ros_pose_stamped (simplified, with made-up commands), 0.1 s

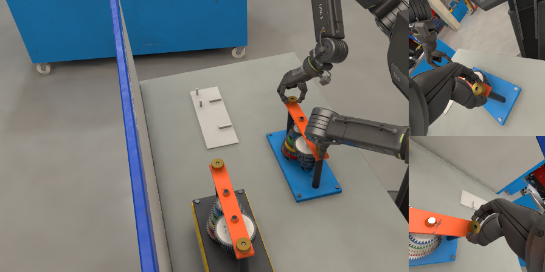R 432 -110 176, -1 0 -100, 89 -45 0, 28, tips 13 17 104, 21 58 105, 4 59 105, -9 36 47, -18 35 42. L 431 114 172, 1 2 -100, 42 91 2, 29, tips 13 -19 104, 20 -60 106, 5 -61 106, -9 -36 47, -19 -35 43. Base. Camera 847 862 1047, -10 -71 -70, -97 21 -8
right_pose: {position: {x: 0.4320, y: -0.1097, z: 0.1757}, orientation: {x: -0.851, y: -0.525, z: 0.004, w: 0.001}}
right_gripper: {position: 0.0284}
right_thumb: {thumb_x: 0.0133, thumb_y: 0.0171, thumb_z: 0.1038}
right_index: {index_x: 0.0206, index_y: 0.0575, index_z: 0.1054}
right_middle: {middle_x: 0.0044, middle_y: 0.0587, middle_z: 0.1054}
right_ring: {ring_x: -0.0086, ring_y: 0.0363, ring_z: 0.0466}
right_little: {little_x: -0.0182, little_y: 0.0348, little_z: 0.0424}
left_pose: {position: {x: 0.4310, y: 0.1144, z: 0.1723}, orientation: {x: 0.216, y: 0.976, z: 0.008, w: 0.001}}
left_gripper: {position: 0.0293}
left_thumb: {thumb_x: 0.0132, thumb_y: -0.0190, thumb_z: 0.1042}
left_index: {index_x: 0.0197, index_y: -0.0604, index_z: 0.1060}
left_middle: {middle_x: 0.0049, middle_y: -0.0614, middle_z: 0.1055}
left_ring: {ring_x: -0.0086, ring_y: -0.0358, ring_z: 0.0469}
left_little: {little_x: -0.0186, little_y: -0.0353, little_z: 0.0430}
base: {forward: 0.0000, left: 0.0000, turn_left: 0.000}

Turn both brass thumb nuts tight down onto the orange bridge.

right_pose: {position: {x: 0.4317, y: -0.1103, z: 0.1752}, orientation: {x: -0.678, y: -0.735, z: 0.001, w: 0.003}}
right_gripper: {position: 0.0377}
right_thumb: {thumb_x: 0.0126, thumb_y: 0.0137, thumb_z: 0.1037}
right_index: {index_x: 0.0206, index_y: 0.0638, index_z: 0.1054}
right_middle: {middle_x: 0.0044, middle_y: 0.0630, middle_z: 0.1053}
right_ring: {ring_x: -0.0086, ring_y: 0.0353, ring_z: 0.0496}
right_little: {little_x: -0.0177, little_y: 0.0333, little_z: 0.0454}
left_pose: {position: {x: 0.4318, y: 0.1121, z: 0.1735}, orientation: {x: -0.086, y: 0.996, z: 0.002, w: 0.000}}
left_gripper: {position: 0.0375}
left_thumb: {thumb_x: 0.0133, thumb_y: -0.0156, thumb_z: 0.1042}
left_index: {index_x: 0.0198, index_y: -0.0658, index_z: 0.1050}
left_middle: {middle_x: 0.0049, middle_y: -0.0658, middle_z: 0.1045}
left_ring: {ring_x: -0.0087, ring_y: -0.0338, ring_z: 0.0504}
left_little: {little_x: -0.0181, little_y: -0.0343, little_z: 0.0460}
base: {forward: -0.0001, left: -0.0001, turn_left: 0.000}
